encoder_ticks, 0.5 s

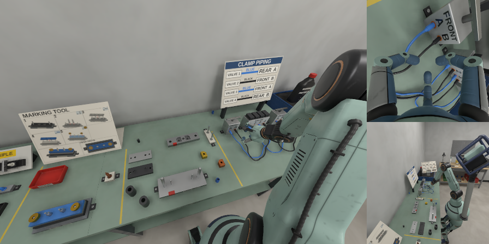R joints 48 25 123 91 29 -70, 409 -305 85, 59 -2 -81, 40 -86 31, 35, tips 0 -27 133, 22 13 132, -22 12 133. Torso joints 298. Base. Head -15 45. Camera 50 189 673, 68 -18 -71, -26 -97 0
2589,2327,3451,3082,2377,1254,35,0,-27,133,22,13,132,-22,12,133,298,0,0,2048,1879,2560

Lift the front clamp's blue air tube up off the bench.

2596,2304,3367,2443,2388,1839,43,0,-30,133,26,15,132,-25,15,133,298,0,0,2048,1879,2559
